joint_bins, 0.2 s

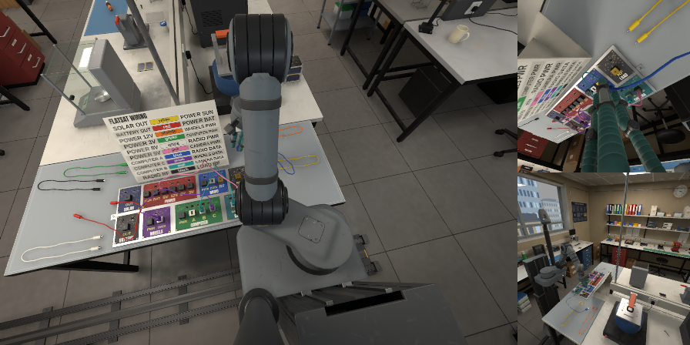R joints -52 61 24 120 12 46 -37, 468 156 1060, 1 26 -97, -4 -96 -26, 21. Torso joints 890. Base. Camera 3 157 1704, 46 -8 -89, -17 -98 0

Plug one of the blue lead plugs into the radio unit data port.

100 103 130 116 64 128 228 32 128 128 128 128
